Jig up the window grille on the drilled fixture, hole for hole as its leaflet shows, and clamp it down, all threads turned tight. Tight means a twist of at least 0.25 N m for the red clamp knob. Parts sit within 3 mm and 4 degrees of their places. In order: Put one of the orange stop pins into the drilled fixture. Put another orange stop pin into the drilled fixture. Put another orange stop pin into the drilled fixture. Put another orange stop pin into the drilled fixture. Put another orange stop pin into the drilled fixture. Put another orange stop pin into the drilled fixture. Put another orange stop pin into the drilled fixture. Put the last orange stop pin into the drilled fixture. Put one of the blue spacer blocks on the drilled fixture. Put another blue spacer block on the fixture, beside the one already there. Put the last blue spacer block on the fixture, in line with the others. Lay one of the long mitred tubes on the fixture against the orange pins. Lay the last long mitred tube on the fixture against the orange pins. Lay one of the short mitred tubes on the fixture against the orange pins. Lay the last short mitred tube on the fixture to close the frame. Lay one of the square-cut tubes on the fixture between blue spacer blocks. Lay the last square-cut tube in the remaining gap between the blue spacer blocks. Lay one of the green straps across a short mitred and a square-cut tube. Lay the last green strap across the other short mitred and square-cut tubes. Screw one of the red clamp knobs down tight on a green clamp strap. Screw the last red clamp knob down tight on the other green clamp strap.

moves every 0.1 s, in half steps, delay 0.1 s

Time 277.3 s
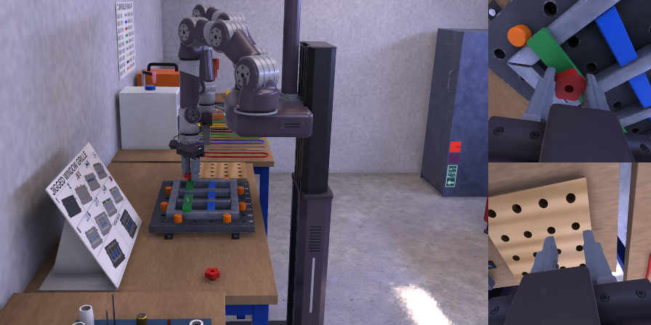C518 R466654790500600501496499600035e468527789 L458662701500600500564500423036e465536695

L502496497499610502500
L502496497500610500500
L502496497500610500500
L502496497500604500500
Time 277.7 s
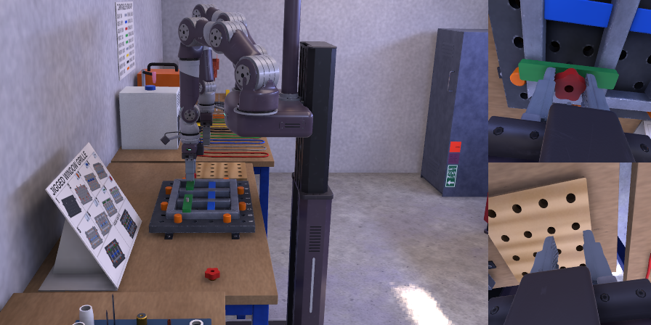C518 R466654790500600501496499600035e468527789 L458663701500600500488500401036e465536695

L502496497500562500500
L502496497502522501500
hold
hold
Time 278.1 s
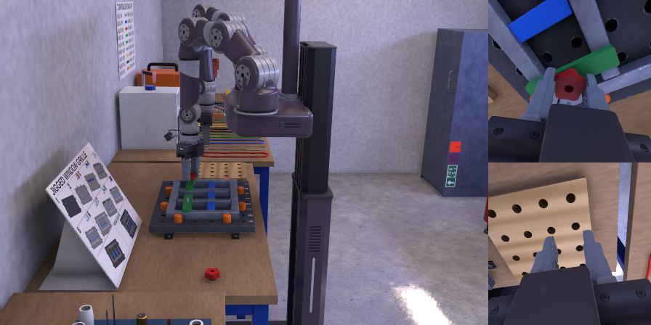C518 R466654790500600501496499600035e468527789 L458663701500600500442500419036e465536695

L502496497500498500500
hold
hold
L502498497500500500500
